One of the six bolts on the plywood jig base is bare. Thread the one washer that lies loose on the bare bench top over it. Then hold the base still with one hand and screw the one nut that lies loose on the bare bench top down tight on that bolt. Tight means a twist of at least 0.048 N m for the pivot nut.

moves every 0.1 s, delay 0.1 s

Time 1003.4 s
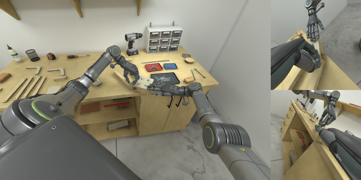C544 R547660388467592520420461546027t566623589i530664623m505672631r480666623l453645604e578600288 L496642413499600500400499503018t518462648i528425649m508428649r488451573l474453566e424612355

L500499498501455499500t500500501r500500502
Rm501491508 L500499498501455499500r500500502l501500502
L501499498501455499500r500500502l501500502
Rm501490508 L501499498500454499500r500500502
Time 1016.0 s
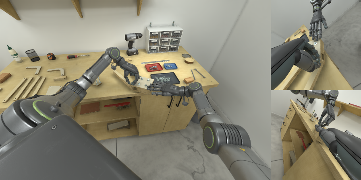C544 R547660388467592520420461546027t566623589i530664623m505672631r480666623l453645604e578600288 L496642412499600500400499490017t518462648i528426649m507427649r488451575l475453568e421613353

Rm500491507 L501498498501455499500l500500502
Rm501490507 L501499498501455499500r500500502
Rm502490508 L501499498501454499500r500500501
L501499498501452500500
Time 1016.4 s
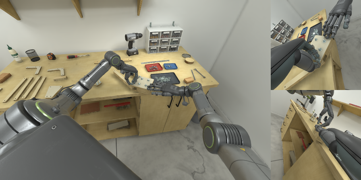C544 R547660388467592520420461546027t566623589i530664623m505671631r480666623l453645604e578600288 L496642412500600500420500440017t518462648i528427649m507427649r488452578l474453571e416618347

Rm502491507 L502499498500448500500
Rm502491507 L502499499500444500500
L502499499500441500500
L501500498500442501500
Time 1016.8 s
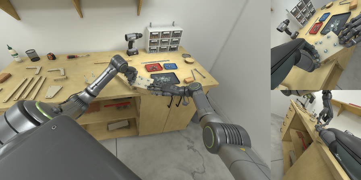C544 R547660388467592520420461546027t566623589i530664623m505672631r480666623l453645604e578600288 L496642412501600500470500405017t518462648i528427649m507427649r488452578l474453571e424627343

L502500498500450501500
Rm500491507 L502501497500462502500
L501501498500477502500
Rm499491507
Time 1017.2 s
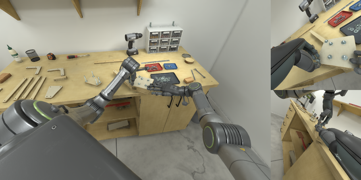C544 R547660388467592520420461546027t566623589i530664623m506672631r480666623l453645604e577600288 L497643412501600500526500403017t518462648i528427649m507427649r488452578l474453571e444634341

L500500498
Rm499491507
hold
hold
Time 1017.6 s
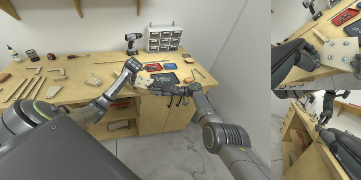C544 R547660388467592520420461546027t566623589i530664623m505672631r480666623l453645604e577600288 L497643412500600500531500405017t518462648i528427649m507427649r488452578l474453571e448635340

hold
Rm500491507 Lt500498500i500501500m501501500
Rm501491507 L501499499t500495500i500503500m501504500
L501499500500501500500
Rm502491507 L501499500500503500500t500496500i500503500m500504500
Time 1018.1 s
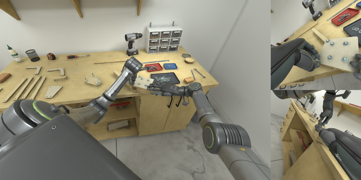C544 R547660388467592520420461546027t566623589i530664623m505672631r480666623l453645604e577600288 L497643412500600500531500405012t518459648i528428649m508429649r488452578l474453571e448635340

L500499499500512500500t500496500i500504500m500504500
L499499499500522500500t500496500m500501500
L499499499500535500500t500501500i500504500m500499500
Rm500491507 L499499499500545500500i500504500
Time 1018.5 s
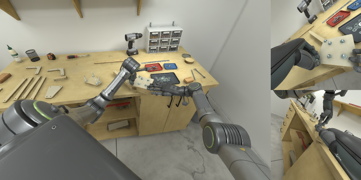C544 R547660388467592520420461546027t566623589i530664623m505672631r480666623l453645604e577600289 L497643412500600500514500401006t518456649i528433649m508432649r488452578l474453571e444634341

L499499499500551499500i500504500
L498499498500553499500i500504500
Rm500491507 L498499498500552499500t500497499i500499500m500501500
L499498499499551499500t500492498i499502499m499503499r500500499l501500499
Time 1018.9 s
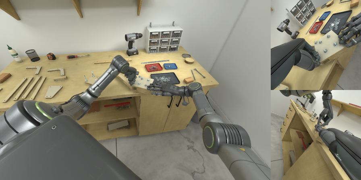C544 R547660388467592520420461546027t566623589i530664623m505672631r480666623l453645604e578600288 L497643412499600500456500410006t518458648i528436649m508431649r488452578l474453571e426628342

Rm500491507 L499499500499548499500t501487496i499504498m499505498r500500496l501499497
L499498500499547498500t500487496i499507498
L499498500500546498500m500504498r500500496l501499497
L500498501500545498500i499504498r500500497l501499497
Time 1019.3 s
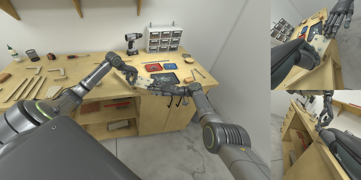C544 R547660388467592520420461546027t566623589i530664623m505672631r480666623l453645604e578600289 L496643412499600500414499449001t519454647i528438648m507433648r488452575l475453568e417619347

L501498501500545499500m500505498r500500497
Rm501491507 L501498501500546499500t499489496r500499497l500500497
L501498500500548499500
L501498500499551499500t498489496r500499497l500500497
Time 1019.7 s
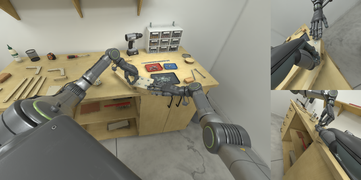C544 R547660388467592520420461546027t566623589i530664623m505672631r480666623l453645604e578600288 L496643413499600500400499501000t520454647i528438648m507434648r488451571l475452564e421614352

L502498500499552500500
L503498499499548500500r499499497l500499498
L503498498499540500500
Rm499491507 L502497498500526500500
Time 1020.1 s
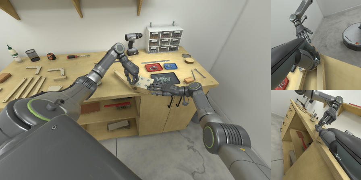C544 R547660388467592520420461546027t566623589i530664623m506672631r480666623l453645604e578600288 L496643413500600500417500556000t519453647i528437648m507435647r488450568l474451561e436609360

Li498505498m500502499r500498499l500499499
Rm498491507 L502498497500505501500
hold
Rm498491507 L502498498
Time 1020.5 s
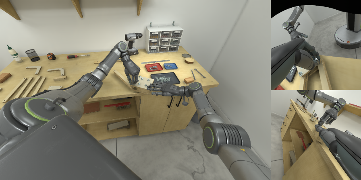C544 R547660388467592520420461546027t566623589i530664623m505672631r480666623l453645604e578600288 L496643413500600500428500570000t518453647i528437648m507435648r488449567l474450560e443606363

L502498498500500500500
Rm499491507 Lt499494498i499503499m500502499
Rm500491507 L502497498500499500500t500499500i500501500m500501500
Rm501491507 L502497498500497500500t500501500i500499500m500499500
L501497498500495500500
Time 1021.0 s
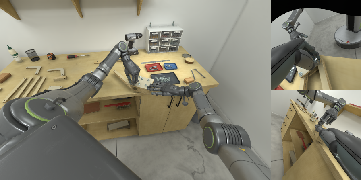C544 R547660388467592520420461546027t566623589i530664623m504672631r480666623l453645604e578600288 L496643413500600500428500569001t518454647i528436649m507435648r488449567l474450560e443606363

Rm501491507 L501497499500490500500i500499500m500498500
Rm501491507 L500497499500481500500t500500499i500499500m500498500
L500497498500471500500t500503499i500496500m500496500
L500498498500461500500i500496499
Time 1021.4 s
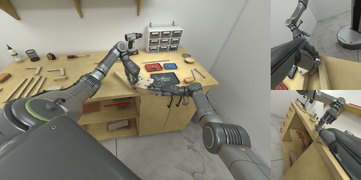C544 R547660388467592520420461546027t566623589i530664623m505672631r480666623l453645604e577600288 L496643413500600500420500561005t519457648i528434649m507433648r488449567l474450560e440607362

L499499498501455499500t500503500i499496499m500498500
Rm500491507 L499499497501452499500i500497500r500501502l500501502
Rm499491507 L499499497500452499500i500497501m500498501r500500504l501504504
L501498497500453499500t500501501r500502505l500501505
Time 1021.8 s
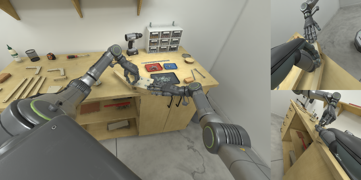C544 R547660388467592520420461546027t566623589i530664623m505672631r480666623l453645604e578600288 L496642413499600500401499515013t518460647i528429648m507430648r488449567l474450561e425612355

L501499498501454499500m501498501r500504505l501503505
L501499498501455499500t500501501r500503505l501501506
L500499498501455499500r500502504
Rm501492507 L501499498501455499500m500499500
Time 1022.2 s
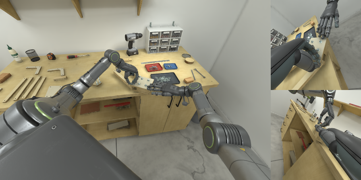C544 R547660388467592520420461546027t566623589i530664623m505672631r480666623l453645604e578600288 L496642413499600500408499460016t518461648i528428649m508428649r488453574l474454568e416617349

L501499498501453500500r500500502l500499502
L502499498500449500500
Rm501490508 L502499499500444500500r500499502
L502499499500441500500
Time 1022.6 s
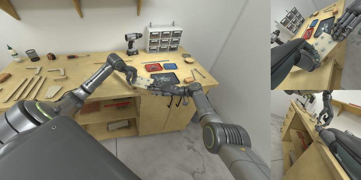C544 R547660388467592520420461546027t566623589i530664623m505672631r480666623l453645604e578600288 L496642412500600500444500417017t518462648i528428649m508427649r488453577l474453571e420624344

Rm501491507 L501500498500441501500
L501500498500448501500
L501501497500459502500
L501501498500475502500
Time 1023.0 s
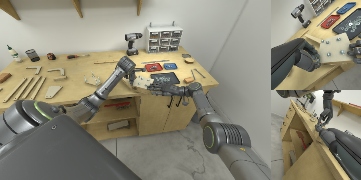C544 R547660388467592520420461546027t566623589i530664623m505672631r480666623l453645604e577600289 L496643413502600500515500401017t518462648i528428649m508427649r488452578l474453571e443634341

Rm500492506 L501500498500488502500
hold
Rm499492506
Rm499491507
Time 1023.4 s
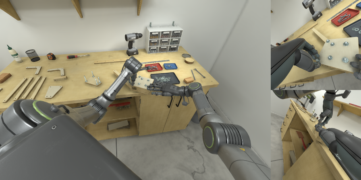C544 R547660388467592520420461546027t566623589i530664623m505672631r480666623l453645604e577600288 L496643412500600500531500405017t518462648i528428649m508427649r488452578l474453571e448635340

Rm499490508
Rm499489508
Lt500497499m500501500
Rm500489508 L501499499t500494499i500504500m500504500
Rm501490508 Lt500495500
